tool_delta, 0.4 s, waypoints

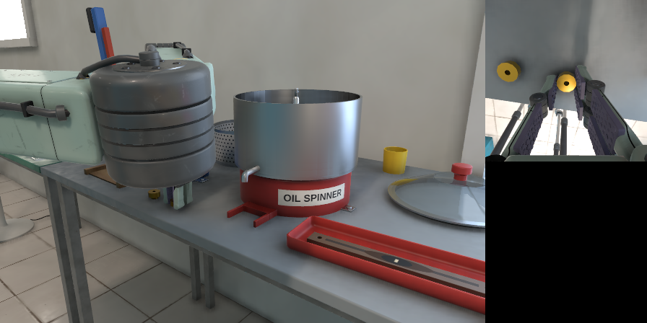R -133 263 663, 0 100 0, 87 0 -50, 22. Base. Camera 1048, 0 29 96, 100 2 0

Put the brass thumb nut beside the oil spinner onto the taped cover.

R516490400500501493478 B500500500
